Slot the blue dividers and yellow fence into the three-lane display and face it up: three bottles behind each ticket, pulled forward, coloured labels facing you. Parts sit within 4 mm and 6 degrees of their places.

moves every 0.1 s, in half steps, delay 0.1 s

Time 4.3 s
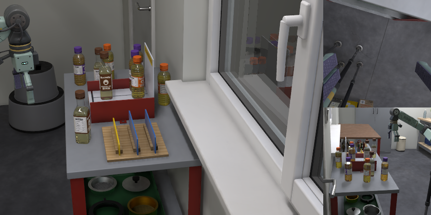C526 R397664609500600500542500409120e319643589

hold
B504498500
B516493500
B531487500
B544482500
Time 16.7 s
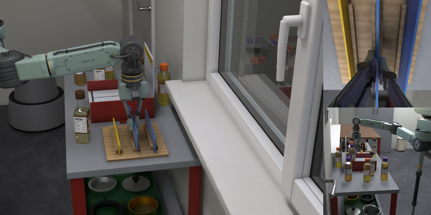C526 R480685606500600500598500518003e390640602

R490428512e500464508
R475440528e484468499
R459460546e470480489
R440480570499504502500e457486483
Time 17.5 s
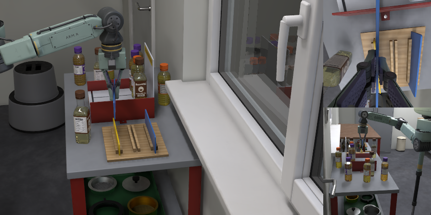C526 R461670629501600499600499501003e379630599

R443500608503600503500e480444513
R453500611501604502500e498448520
R459502611502602501500e513468519
R467500611502598501500e533490516
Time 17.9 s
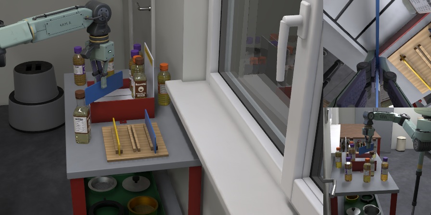C526 R450670651500600499578499438003e375619601

R473500613504598501500e551506517
R487504600502582501500e560510522
R508510579502558501500e564518523
R536516554502532501500e565518527
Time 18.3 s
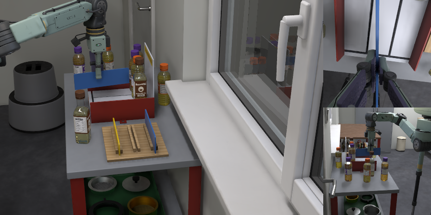C526 R446671672500600499527499404003e384618605

R565524534e566518532
R572534519e554516528
R555540510
R532542505
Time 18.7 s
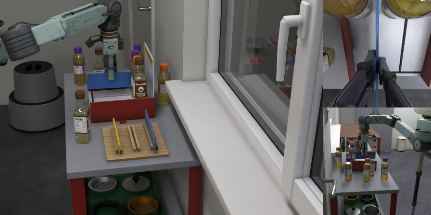C526 R457676679499600500518500402003e397622611

R514536502
R504526499
R500516500
R498508499
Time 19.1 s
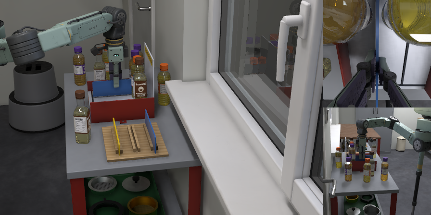C526 R460683679500600500518500402003e400626612

R500504500
hold
hold
hold
R504496501
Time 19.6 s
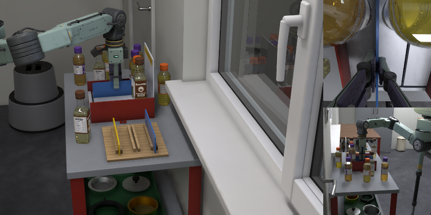C526 R460684679500600500518500402003e400626612

R506494502
R506500502
R502510499
R502516499
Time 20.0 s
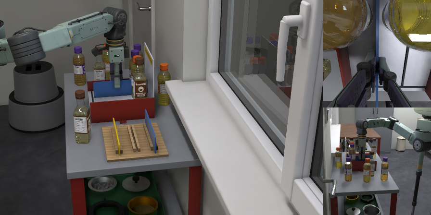C526 R461684680500600500518500402003e401626612

R502518501
R502512501
hold
hold
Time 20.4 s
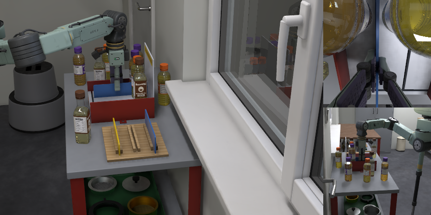C526 R461686680500600500518500402003e401628612

R502502501500500500512
hold
hold
hold
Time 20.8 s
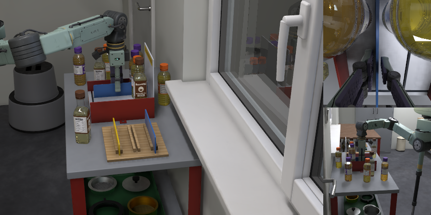C526 R461686680500600500518500402017e401628612

hold
hold
R500482500e495484503
R501460498
R500434494
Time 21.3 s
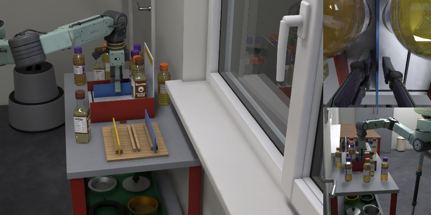C526 R461685680500600500518500402018e401627612

R500424487500502500510
R502438471500508500500e480472496
R505468449500518500500e472482488
R512490418500538500500e461492476
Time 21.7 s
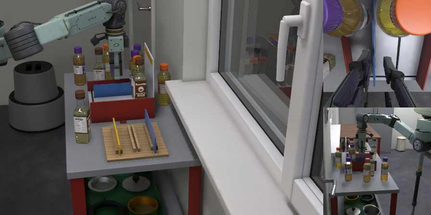C526 R461673678500600500517500401022e398621613

R517498392500556500500e454496472
R529502381500572500500e461494478
R540506378499582502500e474494488
R555512383500586500500e496498499
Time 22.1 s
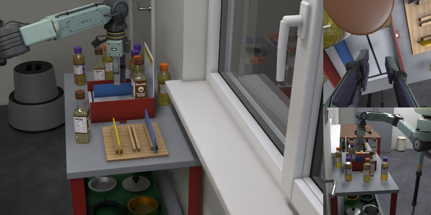C526 R465671657500600500479500402028e390620608

R567518384498588499500e513506506
R573528394498586499500e530514511
R577536395498586499500e541520516
R572538404498580499500e546524520
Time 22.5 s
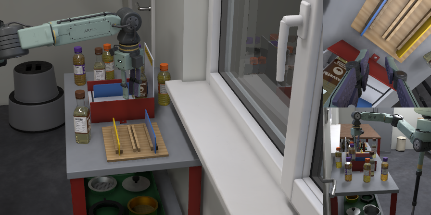C526 R478674633499600501427500432028e392621608

R564532419498570499500e545522524
R546522443499552498500e532516518
R529514467497532497500e522512511
R515506486
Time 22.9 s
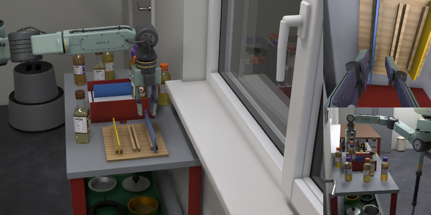C526 R490680616499600501403499476028e401626613

R507502496498504499500
hold
hold
R499512502
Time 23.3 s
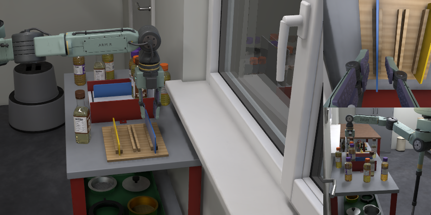C526 R492681614499600500402499482028e402627613

R497526503
R498540501
R500544500501500498485
R500538500
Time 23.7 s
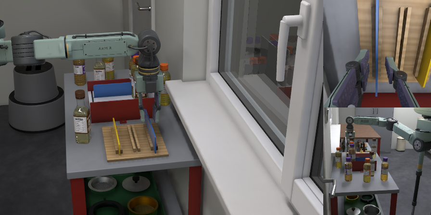C526 R492686615500600500402500482028e402629612

R500526500500500500472
hold
hold
R500500500
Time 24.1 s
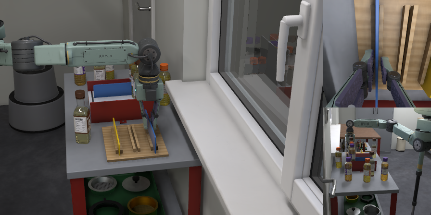C526 R492691615500600500402500482008e402632611

hold
hold
hold
R500496500
